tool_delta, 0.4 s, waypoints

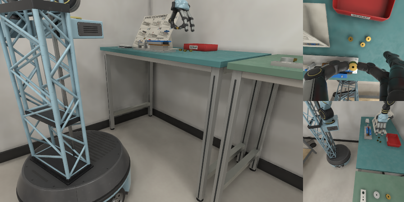R 177 -45 1264, -1 100 0, 64 1 -77, 18, tips 0 -23 157, 30 94 176, 0 18 159, -30 95 176. Base. Camera 951, 0 35 94, 100 -1 0

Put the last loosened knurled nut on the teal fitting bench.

R512492524500501500486t500507497i500501500m500489495r500500500
